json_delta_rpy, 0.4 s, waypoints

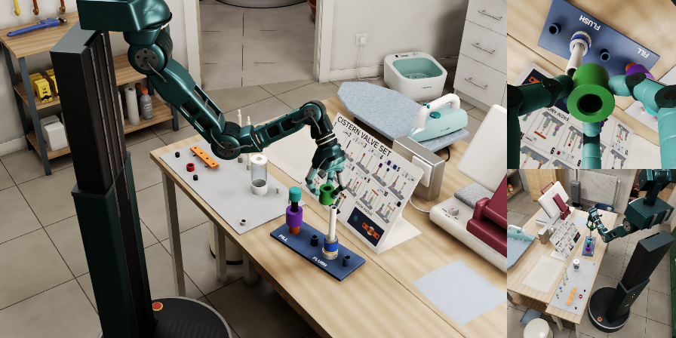R 574 -9 261, -1 0 -100, -78 63 1, 38, tips 0 -28 152, 24 14 152, -23 13 152. Base. Camera 620 -1556 1431, -14 80 -58, 99 16 -1

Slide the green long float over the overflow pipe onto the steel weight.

{"arm": {"position": {"x": 22.7, "y": -4.9, "z": -8.7}, "rotation": {"roll": 0.0, "pitch": -0.5, "yaw": -2.4}, "grip": 0.16, "thumb": {"thumb_x": 0.0, "thumb_y": 9.7, "thumb_z": -3.4}, "index": {"index_x": -12.0, "index_y": -6.8, "index_z": -4.6}, "middle": {"middle_x": 12.9, "middle_y": -6.8, "middle_z": -5.5}}}
